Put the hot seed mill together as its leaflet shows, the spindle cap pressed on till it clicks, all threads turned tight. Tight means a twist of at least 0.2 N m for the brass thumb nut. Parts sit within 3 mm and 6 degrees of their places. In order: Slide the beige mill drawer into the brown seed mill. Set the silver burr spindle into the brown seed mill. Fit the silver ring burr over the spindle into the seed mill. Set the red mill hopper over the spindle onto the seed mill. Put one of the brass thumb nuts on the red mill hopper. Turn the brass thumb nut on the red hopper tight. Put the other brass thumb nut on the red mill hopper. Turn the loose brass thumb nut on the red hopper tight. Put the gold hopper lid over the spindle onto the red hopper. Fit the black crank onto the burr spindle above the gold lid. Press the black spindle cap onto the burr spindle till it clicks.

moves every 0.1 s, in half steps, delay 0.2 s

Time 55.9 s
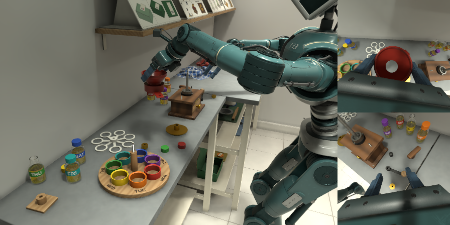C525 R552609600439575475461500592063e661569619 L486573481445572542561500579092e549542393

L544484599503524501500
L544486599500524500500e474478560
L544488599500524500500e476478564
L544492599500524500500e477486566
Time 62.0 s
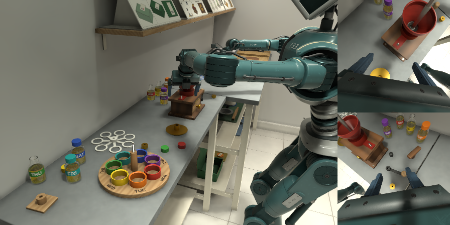C525 R552609600439575475461500592063e661569619 L512610514495590543600501510107e536551418

L448532412477510499460
R500500500 L444532412477512499461
L444530412477512499500
L445528414478512501500
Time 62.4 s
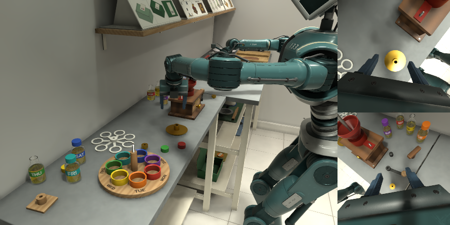C525 R552609600439575475461500592063e661569619 L501617494500596528600500501072e537553414

L444528412479512503500
L442526413480512502500
L444526417483512503500
L451526425485510502500
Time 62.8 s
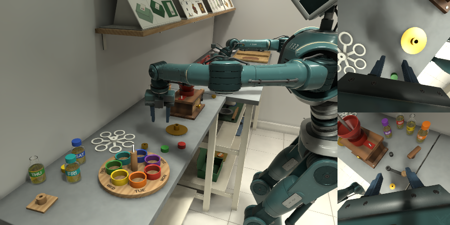C525 R552609600439575475461500592063e661569619 L488623475501599512600500491046e537555414

L463522443488506502500
L475518464490504503500
L487512482494502501500
hold
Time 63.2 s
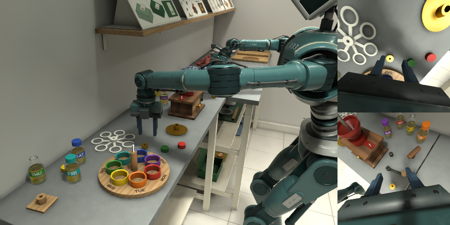C525 R552609600439575475461500592063e661569619 L479628461500600502599500485046e537558415

hold
hold
hold
L498516501
L497530502501502502500
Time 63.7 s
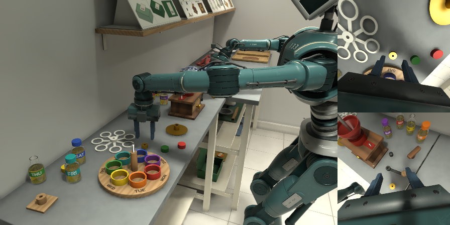C525 R552609600439575475461500592063e661569619 L478629459500600500599500484046e537558416

L497536502
L498532501
L498528501
L500524500
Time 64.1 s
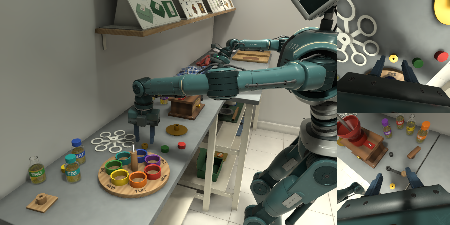C525 R552609600439575475461500592063e661569619 L477636459500600500599500483046e536561417

hold
L500504500
L500500500500500500460
L500500500500500500460
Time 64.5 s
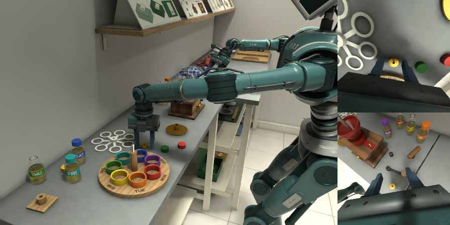C525 R552609600439575475461500592063e661569619 L477639459500600500599500483046e536563418

L500500500500500500460
L500500500500500500463
hold
hold
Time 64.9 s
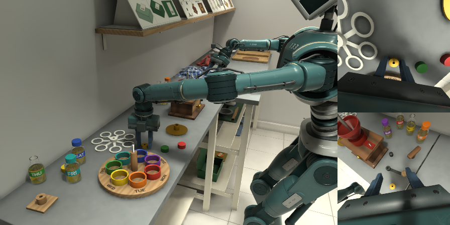C525 R552609600439575475461500592063e661569619 L477639459500600500599500483026e536563418

hold
hold
L502486508e497488504
L506474519e497478506
L515470547
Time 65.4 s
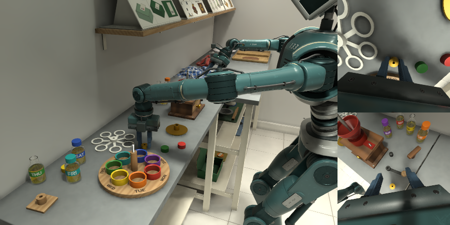C525 R552609600439575475461500592063e661569619 L477639460500600500599500483026e536562418

L524474571
L529472589
L533472596
L537470598
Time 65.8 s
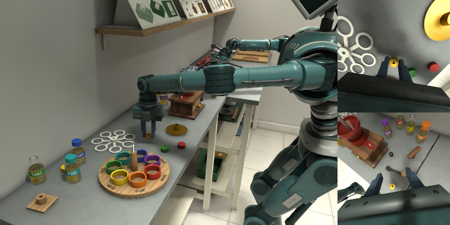C525 R552609600439575475461500592063e661569619 L482632474500600500599500483025e535558424

L538466596
L540464595
L543462593
L546460589
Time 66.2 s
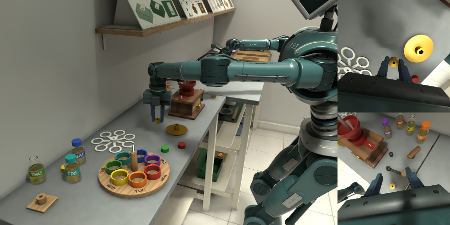C525 R552609600439575475461500592063e661569619 L490625495499600500599501483025e534555436

L547460588
L551460586501500497500
L554460584
L557464580500496500500e515478558
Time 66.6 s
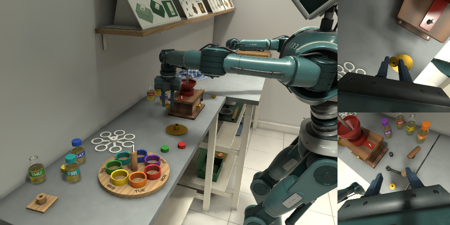C525 R552609600439575475461500592063e661569619 L501616515500600500599500483025e535551449

L554468575e517478559
L541480557500496500500e515488547
L529494539502494499500e509498532
L514500520
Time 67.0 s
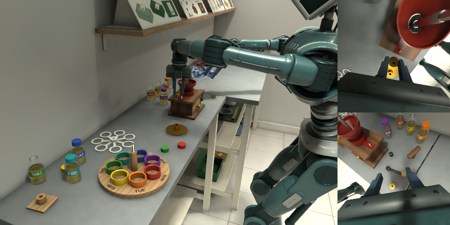C525 R552609600439575475461500592063e661569619 L512610531500600499599500486025e538547461

hold
L500500500
hold
hold
L500500500500496500500
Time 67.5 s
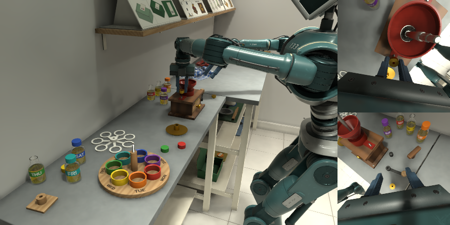C525 R552609600439575475461500592063e661569619 L514610533500600500599500488026e539547463

L500502500500488500500
L500504500498478501500
L501506502498472501500
L499506503500470500500
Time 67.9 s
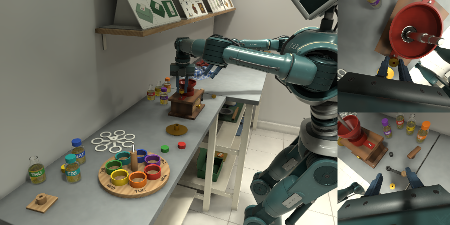C525 R552609600439575475461500592063e661569619 L514610533500600500600500497025e539547463

L501506502501470502500
L501508502501470502500
L500508500500470500500
L500510500500470500500
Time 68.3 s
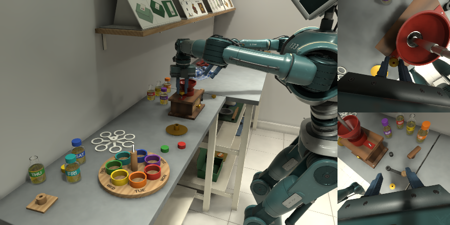C525 R552609600439575475461500592063e661569619 L514612534499600500598501520025e539548463

L500510500500472500500
L500508500500476500500
L500508500500484500500
L500510500500492500500
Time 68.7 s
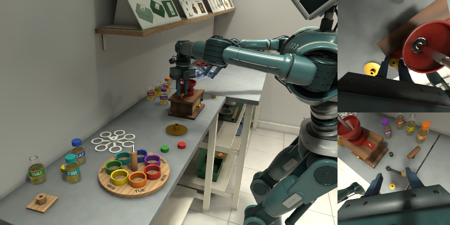C525 R552609600439575475461500592063e661569619 L514614534499600500591501540025e539548464

L500510500
L500510500
L500512500
L500500500
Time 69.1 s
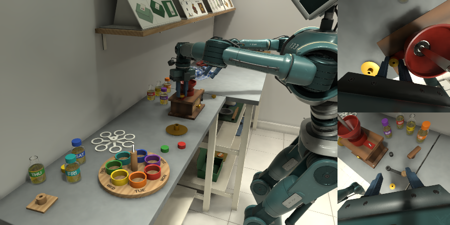C525 R552609600439575475461500592063e661569619 L514615534499600500590501544025e539549464

hold
hold
hold
hold
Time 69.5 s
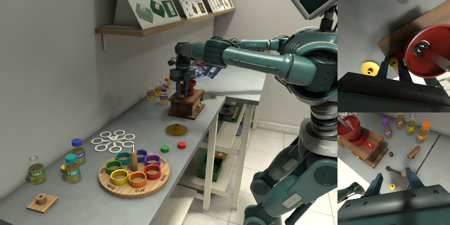C525 R552609600439575475461500592063e661569619 L514615534499600500590501544025e539549464

L500500500500546500504
L500500500500592500500
L500500500498608501500
L500500500498610501500
L500500500498610501500
